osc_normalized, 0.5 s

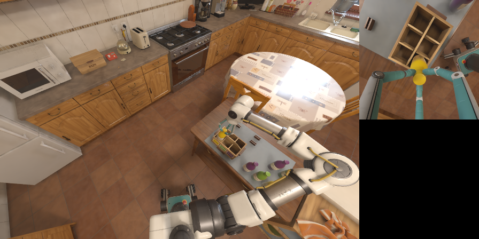R 497 -389 208, -1 3 -100, -57 82 3, 18, tips 0 -14 198, 13 8 198, -14 9 199. Base. Camera 140 -19 981, 54 -6 -84, -13 -99 -1

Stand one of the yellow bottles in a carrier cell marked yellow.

[0.012, -0.021, -0.220, -0.014, -0.010, 0.000, 0.73, 0.000, 0.000, 0.000, 0.000, 0.000, 0.000, 0.000, 0.000, 0.000, 0.000, 0.000, 0.000]
